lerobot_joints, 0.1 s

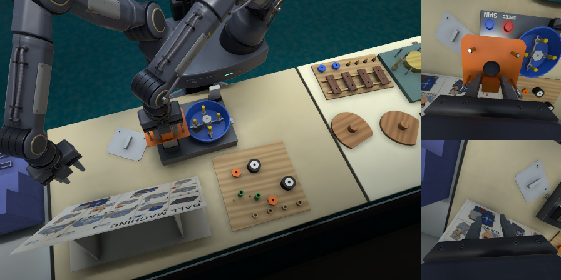R joints 28 29 -5 78 -16 63 -56, 455 -502 183, 0 0 -100, -49 87 0, 41. L joints -53 63 -2 65 -11 68 59, 400 -219 186, 0 0 -100, -2 100 0, 43. Torso joints 510. Base. Camera 781 -185 913, -40 11 -91, 27 96 0
{"right_j1.pos": 28.3, "right_j2.pos": 29.2, "right_j3.pos": -5.3, "right_j4.pos": 78.1, "right_j5.pos": -15.9, "right_j6.pos": 62.6, "right_j7.pos": -55.9, "right_grip.pos": 37, "left_j1.pos": -52.9, "left_j2.pos": 63.5, "left_j3.pos": -2.1, "left_j4.pos": 64.6, "left_j5.pos": -11.2, "left_j6.pos": 68.3, "left_j7.pos": 58.6, "left_grip.pos": 39, "t1.pos": 510.3, "forward.pos": 0.0, "left.pos": 0.0, "turn_left.pos": 0.0}

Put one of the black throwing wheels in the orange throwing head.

{"right_j1.pos": 28.3, "right_j2.pos": 29.2, "right_j3.pos": -5.3, "right_j4.pos": 78.1, "right_j5.pos": -15.9, "right_j6.pos": 62.6, "right_j7.pos": -55.9, "right_grip.pos": 37, "left_j1.pos": -53.2, "left_j2.pos": 62.5, "left_j3.pos": -2.1, "left_j4.pos": 63.6, "left_j5.pos": -11.0, "left_j6.pos": 70.2, "left_j7.pos": 58.6, "left_grip.pos": 39, "t1.pos": 510.4, "forward.pos": 0.0, "left.pos": 0.0, "turn_left.pos": 0.0}
